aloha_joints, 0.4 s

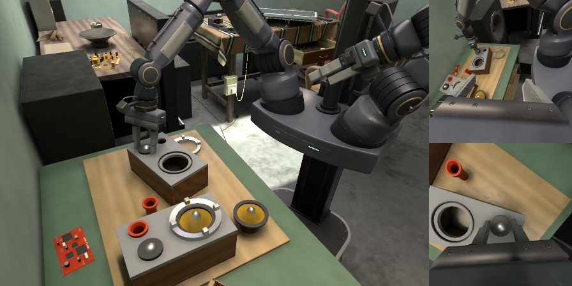R joints -3 42 -21 85 2 40 146, 570 -294 111, 21 7 -97, 33 -94 0, 47. L joints -35 -21 -17 129 22 52 84, 282 80 355, 21 -74 -64, -94 4 -34, 110. Torso joints 525. Camera 941 329 632, -60 -55 -59, -68 73 1
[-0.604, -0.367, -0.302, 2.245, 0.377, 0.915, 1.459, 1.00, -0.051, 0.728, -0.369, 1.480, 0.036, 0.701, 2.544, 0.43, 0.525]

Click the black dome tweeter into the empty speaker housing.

[-0.604, -0.367, -0.299, 2.240, 0.376, 0.919, 1.464, 1.00, -0.055, 0.726, -0.372, 1.480, 0.037, 0.702, 2.543, 0.34, 0.524]
